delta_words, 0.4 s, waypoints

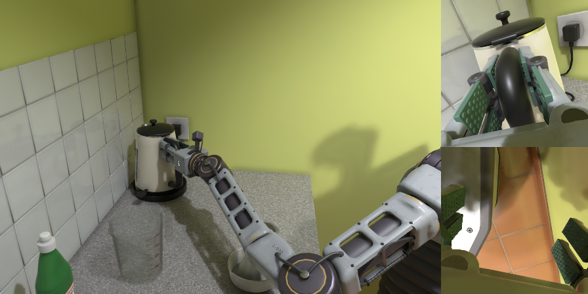R 880 1247 1045, -3 99 12, 66 -7 75, 112. L -155 450 1072, -62 2 78, 78 0 62, 23. Camera 1536, 0 38 92, 100 0 0

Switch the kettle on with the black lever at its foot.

R right 0 tipaway 0 L right 1 up 3 away 1 tipnear 1 cw 1 tipright 1 open 29
